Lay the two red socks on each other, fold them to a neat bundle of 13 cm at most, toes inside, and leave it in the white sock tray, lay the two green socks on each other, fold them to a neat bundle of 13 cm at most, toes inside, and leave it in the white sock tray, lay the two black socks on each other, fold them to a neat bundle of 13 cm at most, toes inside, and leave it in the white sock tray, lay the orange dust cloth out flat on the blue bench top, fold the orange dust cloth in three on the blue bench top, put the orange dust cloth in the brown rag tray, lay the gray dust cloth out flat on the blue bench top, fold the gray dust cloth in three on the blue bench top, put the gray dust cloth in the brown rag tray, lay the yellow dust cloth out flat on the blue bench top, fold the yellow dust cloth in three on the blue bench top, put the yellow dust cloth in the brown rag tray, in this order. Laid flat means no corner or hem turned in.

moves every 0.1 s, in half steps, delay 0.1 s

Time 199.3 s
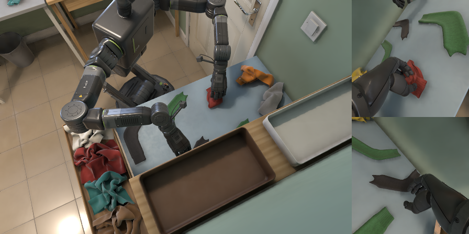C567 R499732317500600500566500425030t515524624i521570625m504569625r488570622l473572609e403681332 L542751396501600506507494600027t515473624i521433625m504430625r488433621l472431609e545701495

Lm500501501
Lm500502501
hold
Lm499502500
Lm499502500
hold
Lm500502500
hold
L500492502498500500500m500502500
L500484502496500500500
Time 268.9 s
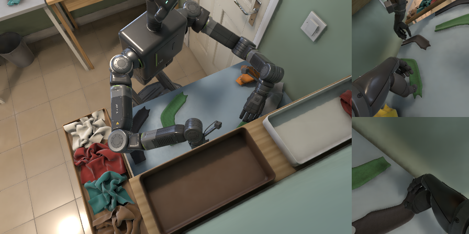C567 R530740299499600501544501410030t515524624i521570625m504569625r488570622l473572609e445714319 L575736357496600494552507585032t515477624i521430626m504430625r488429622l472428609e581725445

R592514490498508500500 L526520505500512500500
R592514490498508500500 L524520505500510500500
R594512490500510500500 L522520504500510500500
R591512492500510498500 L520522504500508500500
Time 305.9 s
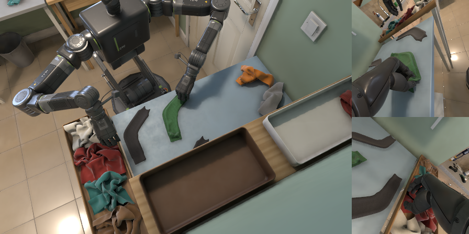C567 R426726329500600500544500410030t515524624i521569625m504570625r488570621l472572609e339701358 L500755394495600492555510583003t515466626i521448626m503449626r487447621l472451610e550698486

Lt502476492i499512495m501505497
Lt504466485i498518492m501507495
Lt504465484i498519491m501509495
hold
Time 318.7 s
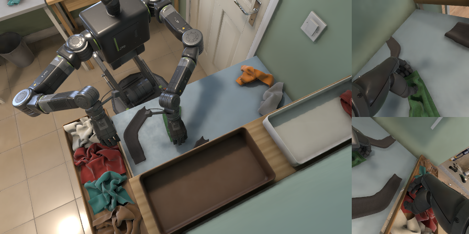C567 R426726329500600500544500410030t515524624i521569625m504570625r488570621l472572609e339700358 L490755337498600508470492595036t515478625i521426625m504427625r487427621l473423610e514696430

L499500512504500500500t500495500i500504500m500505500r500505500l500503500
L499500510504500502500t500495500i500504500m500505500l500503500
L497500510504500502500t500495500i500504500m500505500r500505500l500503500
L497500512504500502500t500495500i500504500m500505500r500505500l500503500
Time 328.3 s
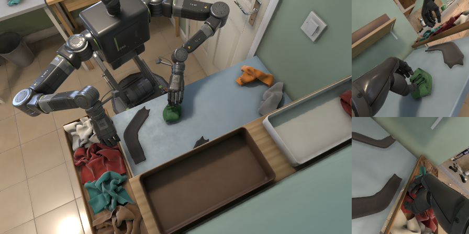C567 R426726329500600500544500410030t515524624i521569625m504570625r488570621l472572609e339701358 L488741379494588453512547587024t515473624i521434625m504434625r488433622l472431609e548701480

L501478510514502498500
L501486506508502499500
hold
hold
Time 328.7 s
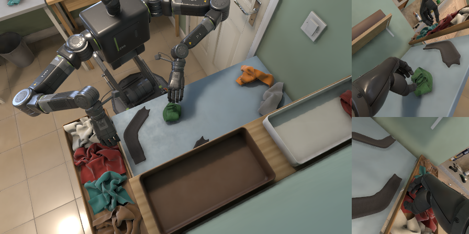C567 R426726329500600500544500410030t515524624i521569625m504570625r488570621l472572609e339701358 L489737381495593463514538592024t515473624i521434625m504434625r488433622l472431609e548691479

hold
L498504498506502499500t500506500i500494500m500494500r500494500l500494500
L499512492512506499500t500512500i500489500m500488500r500490500l500488500e492470481
L500518486516508498500t500513500i500487500m500487500r500490500e489466473
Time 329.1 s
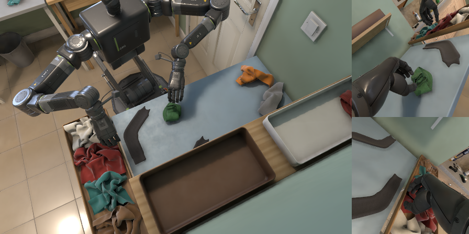C567 R426726329500600500544500410030t515524624i521569625m504570625r488570621l472572609e339700358 L489738380495594465515535592030t515475624i521431625m504431625r488430622l472428610e547689477

L501522486516506498500r500491500l500491500e487472470
L501526494512504497500
L500526500510502497500
L500528504
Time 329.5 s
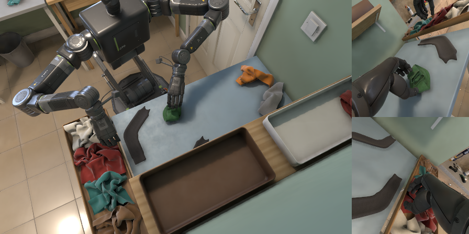C567 R426726328500600500544500410030t515524624i521569625m504570625r488570621l472572609e339700358 L489743378495597475519525595051t515486624i521420625m504420625r488419622l472417610e545685473

L502526504504500498500
L501526506
L501520506
L501520506
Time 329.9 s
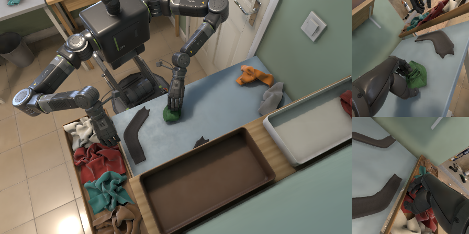C567 R426726329500600500544500410030t515524624i521569625m504570625r488570621l472572609e339700358 L489749379496597478520522595052t515487624i521420625m504420625r488419622l472417610e545688472

L502518504
L500516504
L500512504
L500510504
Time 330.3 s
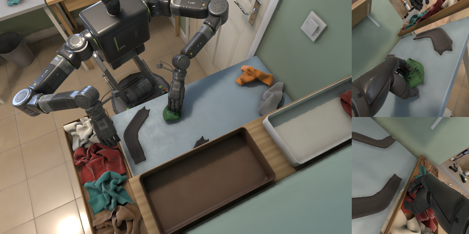C567 R426726329500600500544500410030t515524624i521569625m504570625r488570621l472572609e339700358 L489752379496597478520523595052t515487624i521420625m504420625r488419622l472417610e546691472

hold
L502502502
hold
hold
Lt500494500i500505500m500505500r500505500l500503500
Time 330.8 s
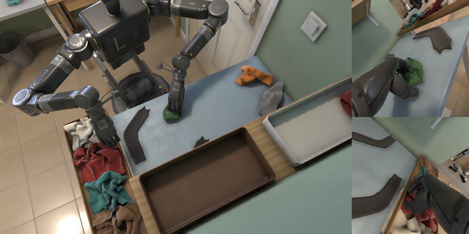C567 R426726329500600500544500410030t515524624i521569625m504570625r488570621l472572609e339700358 L489754379496597478520523595052t515486624i521420625m504420625r488419622l472417610e546692472

L500502500498500502500
L500500500496500502500i500505500m500505500r500505500l500503500
L500500500494500501500t500496500i500505500m500505500r500505500l500503500
L498500500t500496500i500505500m500505500r500506500l500503500
L498500500494500501500m500505500r500506500l500503500
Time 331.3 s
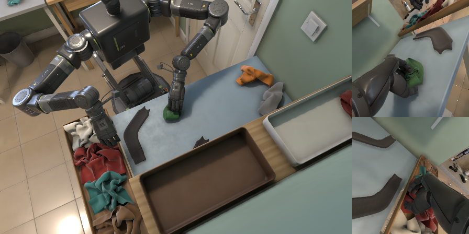C567 R426726329500600500544500410030t515524624i521569625m504570625r488570621l472572609e339700358 L489754379495597476519525595040t515481624i521426625m504426626r488426622l472421610e546694472

L498500500494500501500t500496500i500504500m500506500r500506500l500503500
L500500500494500501500t500497500i500505500m500506500r500506500l500503500
L500500500494500501500t500496500m500506500r500506500l500504500
L500500500492500501500t500496500i500505500m500506500r500506500l500504500
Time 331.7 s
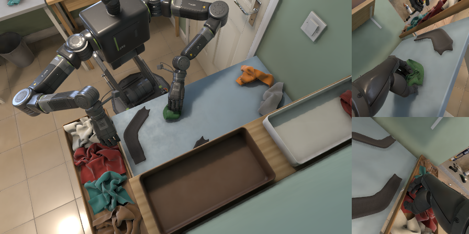C567 R426726329500600500544500410030t515524624i521569625m504570625r488570621l472572609e339700358 L489754378495596472519528594030t515477624i521431625m504432626r488433622l472425610e546696473

L500500500490500501500t500496500i500505500m500506499r500506500l500504500
L500498502488500503500t500496500i500505500m500506499r500506500l500505500
L500500502488500503500t500496500i500505500m500506500r500506500l500505500
L500500502485500504500t500496500i500505500m500505500r500506499l500506500
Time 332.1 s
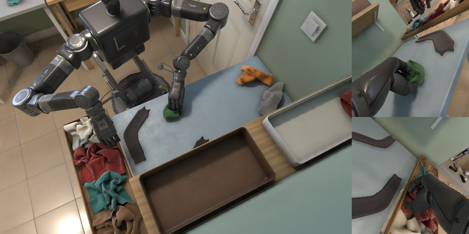C567 R426726329500600500544500410030t515524624i521569625m504570625r488570621l472572609e339700358 L489754378493594466519535592019t515472624i521436625m504439625r488441622l472430610e547702476

L502500502483500504500t500496500i500505500m500505500r500506499l501506500
L502500502481500504500t499495500i500506500m500506500r500506500l501506500
L502500502486500502500t499495500i500506500m500506500l500506500
Lt499495500i500507499m500507499r500505500l500506500
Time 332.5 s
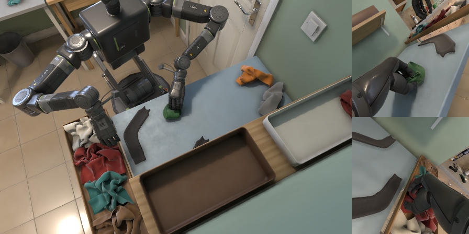C567 R426726329500600500544500410030t515524624i521569625m504570625r488570621l472572609e339700358 L489754377491589456518545587011t515468625i521442626m504443626r488448622l473438610e548710480

Lt500494499i500508499m500508498r500505500l500506500
L500500502t500493499i500508499m500508498l500506500
Lt500497499m500506498l500506499
Lt500495499i499505499m501504499l500507499
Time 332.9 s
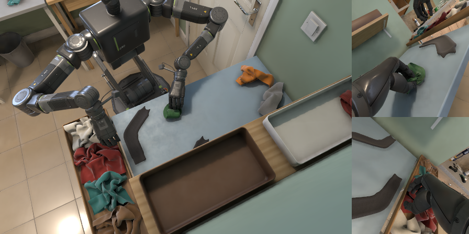C567 R426726329500600500544500410030t515524624i521569625m504570625r488570621l472572609e339700358 L489754377491588454518547587006t515467625i522445627m503447627r487452622l472444610e548710480

Lt501483495i498510496m501507497
Lt502472490i498515494m501510495
Lt504465485i498519492m501512494
Lt504465485
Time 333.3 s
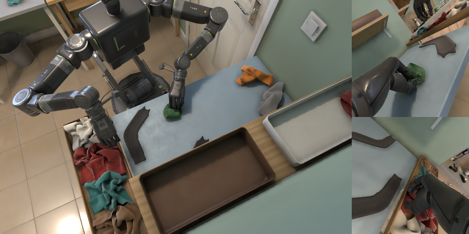C567 R426726329500600500544500410030t515524624i521569625m504570625r488570621l472572609e339700358 L488753377491588454518547586003t515467625i521449626m503448627r488453622l472451609e548710480

Li498518492m502512494
Lt503465485
L500500502i497519492
L498496502
L498488500
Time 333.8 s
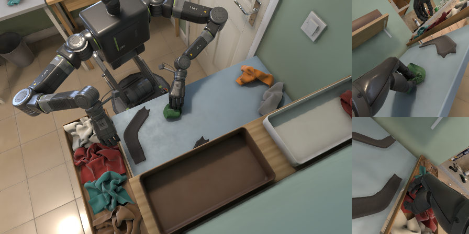C567 R426726329500600500544500410030t515524624i521569625m504570625r488570621l472572609e339700358 L489753377491588454518547587002t516465625i522448626m505448627r488453622l472451609e548710480

L496482498e501480490
L496476496
L498472496500498500500
L500468496t503466485
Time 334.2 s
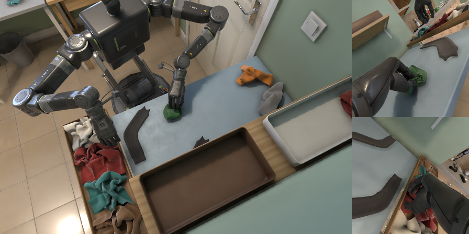C567 R426726329500600500544500410030t515524624i521569625m504570625r488570621l472572609e339701358 L488749376491588454517547587002t516465625i522448626m505448627r488453622l472451609e548706479

L502466496498496500500
L505462494498496500500
L505462494498494500500
L505456490498492500500
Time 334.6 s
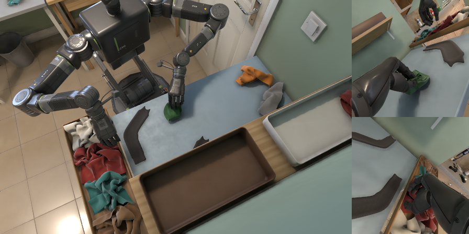C567 R426726329500600500544500410030t515524624i521569625m504570625r488570621l472572609e339700358 L489744375492588454515547587002t516465625i522448626m505448627r488453622l472451609e548703478

L505454490498490502500
L505452488496490502500
L505454490496490500500e497476490
L505462492496490500500e497476490
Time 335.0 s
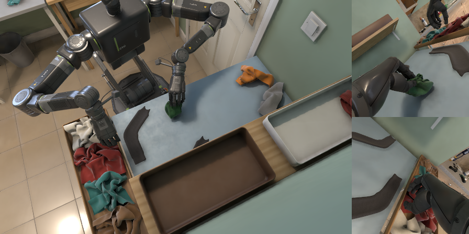C567 R426726329500600500544500410030t515524624i521569625m504570625r488570621l472572609e339700358 L490734372495587451509549587002t516465625i522448626m505448627r488453622l472451609e547698476

L505468494e497482492
L502480496498496500500e499492494
hold
hold
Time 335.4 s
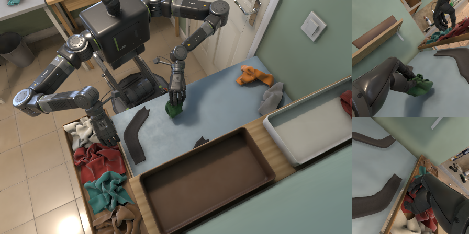C567 R426726329500600500544500410030t515524624i521569625m504570625r488570621l472572609e339701358 L490730371497587450506550586002t516465625i522448626m505448627r488453622l472451609e547696475

hold
hold
hold
hold
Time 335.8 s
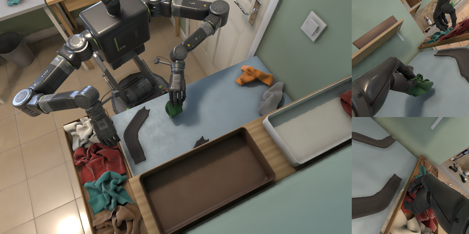C567 R426726329500600500544500410030t515524624i521569625m504570625r488570621l472572609e339701358 L490730371497587450506550586002t516465625i522448626m505448627r488453622l472451609e547696474

hold
hold
hold
hold
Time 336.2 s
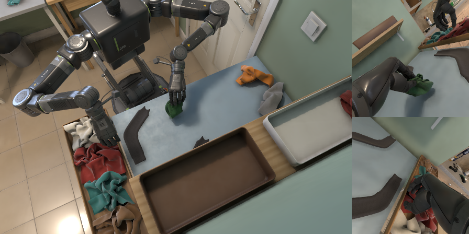C567 R426726329500600500544500410030t515524624i521569625m504570625r488570621l472572609e339701358 L490730371497587450506550586002t516465625i522448626m505448627r488453622l472451609e547696474

hold
L506482503500496500500
L512462501498492500500
L516440498496490500500
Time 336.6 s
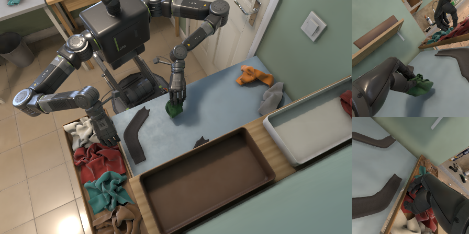C567 R426726329500600500544500410030t515524624i521569625m504570625r488570621l472572609e339701358 L491728371498587450504550586002t516465625i522448626m505448627r488453622l472451609e547695474

L520428498496486502500
L523422496496486502500e496454504
L525420497496484500500e496454504
L523420496494484499500m500513493e492456499
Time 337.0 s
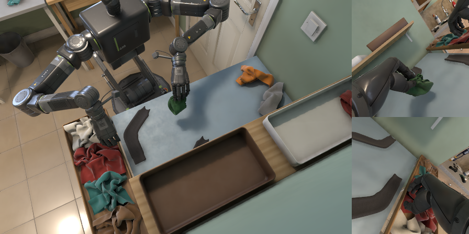C567 R426726329500600500544500410030t515524624i521569625m504570625r488570621l472572609e339700358 L496712369503585447495553585002t515465625i522448626m505448627r488453622l472451609e546686475

L521420496494484499500e492458499
L523420496494486499500e490456501
L525420497496486500500t504466485
L524418499496484498500
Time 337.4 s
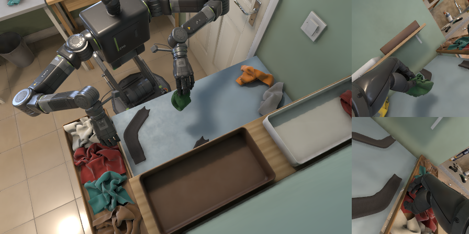C567 R426726328500600500544500410030t515524624i521569625m504570625r488570621l472572609e339700358 L500699368508583445488555582001t515465625i522448626m501450626r488453622l472451609e545680475

L523422496496484498500
L521426496494486499500
L518434498494488499500
L514448500496490500500e490474499
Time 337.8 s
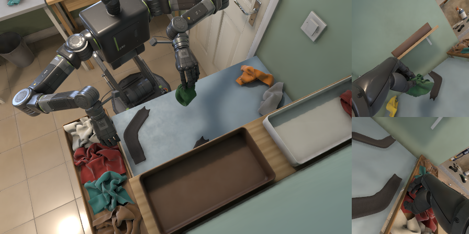C567 R426726329500600500544500410030t515524624i521569625m504570625r488570621l472572609e339700358 L505684367514582444480558579001t515465625i522448626m501450626r488453622l472451609e543672475

L510460501498492500500e490478497
L506478501e494488497
Le496494498
hold
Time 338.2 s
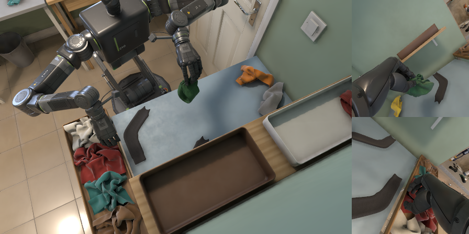C567 R426726329500600500544500410030t515524624i521569625m504570625r488570621l472572609e339700358 L506677366517581444477559578001t515465625i522448626m501450626r488453622l472451609e541668474

hold
L500496504
R500496502
R500488502e500498502 L499488506e502508496
R500476504498500500500e502490502 L499476506498500498500e503512490
R500464504e502478504 L497464506e501508488
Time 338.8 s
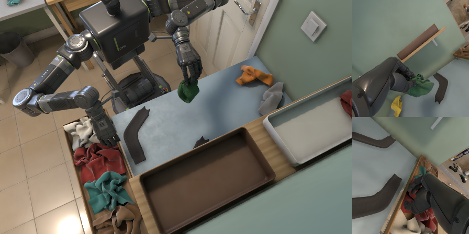C567 R426726328500600500544500410030t515524624i521569625m504570625r488570621l472572609e339701358 L506677366517581444477559578001t515465625i522448626m501450626r488453622l472451609e541669474

R500456504e501468506 L499458506e497498490
R500444504e501456506 L500444504e493486491
R500438504e503454506 L500438504e491480491
R500438504e504454504 L500440504e491478491
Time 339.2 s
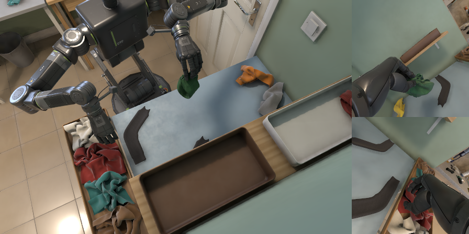C567 R426715329500600500544499410030t515524624i521569625m504570625r488570621l472572609e340692359 L506666367518580443478559577001t515465625i522448626m501450626r488453622l472451609e540667472

R502446502e504456504 L502446502e490476495
R502450500e501456506 L502452502e492474497
R502452502e499456506 L502452502e492472499
R500452502e499456506 L502454502e492472497
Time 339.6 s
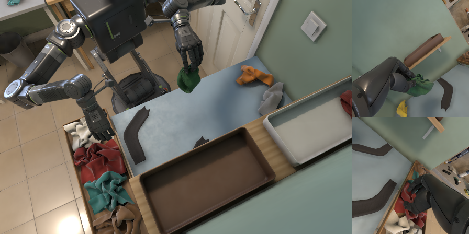C567 R426706329500600500544500410030t515524624i521569625m504570625r488570621l472572609e341685360 L506657367517581443477559577001t515465625i522448626m501450626r488453622l472451609e538663471

R500452504e499456506 L502454502e492472497
R502452502e499454506 L500452502e492470497
R502450502e500454504 L500448502e492468495
R502454502e502458504 L502454502e492472495
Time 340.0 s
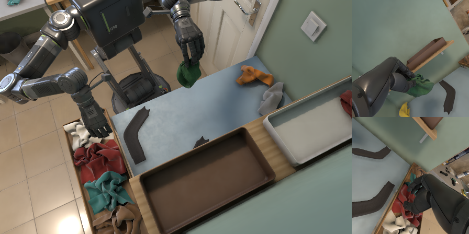C567 R426697329500600500544500410030t515524624i521569625m504570625r488570621l472572609e341676361 L506648367518581443477559577001t515465625i522448626m501450626r488453622l472451609e537657470

R500456502e500458504 L502456502e494474495
R500454504e500458504 L502456502e494474495
R500452504e500456504 L502454504e495474493
R502450504e502456502 L502452504e493474491
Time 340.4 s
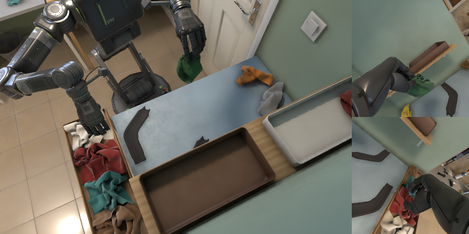C567 R426687329500600500544500410030t515524624i521569625m504570625r488570621l472572609e341665362 L506638366517581443477559577001t515465625i522448626m501450626r488453622l472451609e535650469

R502450502e502454502 L500452502500500502500e493474489
R502454502e500456502 L500456502e493478489
R502464502e498458504 L502464502e493484489
R500476502e498472502 L502476504e491498491
